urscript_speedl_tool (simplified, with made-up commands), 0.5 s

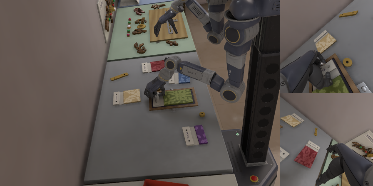R 56 752 1563, 0 100 0, -100 0 1, 96, tips 15 -12 123, 21 106 124, 4 106 125, -13 107 122, -28 104 102. L -43 936 1193, 4 100 1, 100 -4 -1, 17, tips 17 -25 107, 17 -68 108, 6 -45 63, -10 -44 56, -22 -42 51. Base. Camera 944, -8 60 80, 99 14 0

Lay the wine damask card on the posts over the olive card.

right: speedl(in_tool([0.000, 0.000, 0.000, 0.00, 0.00, 0.00]), a=5)
right: rq_move(0)
right: set_thumb([0.000, 0.000, 0.000])
right: set_index([0.000, 0.000, 0.000])
right: set_middle([0.000, 0.000, 0.000])
right: set_ring([0.000, 0.000, 0.000])
right: set_little([0.000, 0.000, 0.000])
left: speedl(in_tool([0.000, 0.000, 0.001, 0.00, 0.00, 0.00]), a=5)
left: rq_move(197)
left: set_thumb([0.000, 0.007, 0.001])
left: set_index([-0.001, -0.009, 0.001])
left: set_middle([0.000, 0.003, 0.012])
left: set_ring([0.000, 0.001, 0.009])
left: set_little([-0.001, 0.001, 0.006])
set_base([0.000, 0.000, 0.000])
